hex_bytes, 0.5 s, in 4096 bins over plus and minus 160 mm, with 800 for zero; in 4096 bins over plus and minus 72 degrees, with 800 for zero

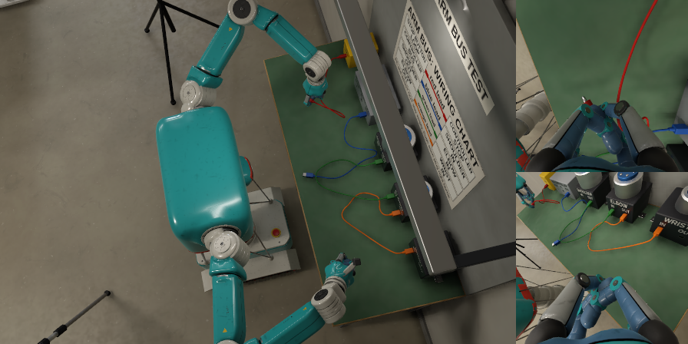R 87 1395 244, 29 67 69, 14 68 -72, 19, tips 0 9 110, -18 0 73, 0 41 123, 13 0 96. L 18 1501 845, -5 100 2, 61 1 79, 8, tips 0 -8 112, -17 0 75, 0 -29 122, 13 0 97. Base. Camera 1577, -12 93 35, 99 12 0

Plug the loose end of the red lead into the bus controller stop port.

800800800800800800F778008007FF8008008008008008008008008006E0A087365FF5E5A0CFFF8007FC7E8800800800800800800800800800800800800
